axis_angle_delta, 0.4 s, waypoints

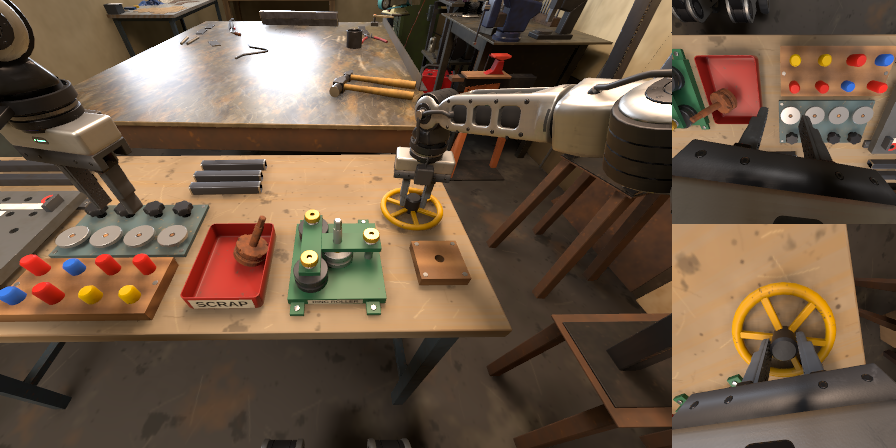R 588 -178 830, 0 0 -100, -17 -99 0, 35. L 412 317 981, 0 0 -100, 22 98 0, 44. Base. Head 0 46. Camera 121 0 1232, 70 0 -72, 0 -100 0

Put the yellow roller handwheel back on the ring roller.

right position: -0.1 0.1 8.0; rotation: 0.46 -0.83 -0.32 0.2; gripper: 2.5
left position: 0.0 0.0 0.0
base: 0.0 0.0 0.0
head: 0.1 -0.2
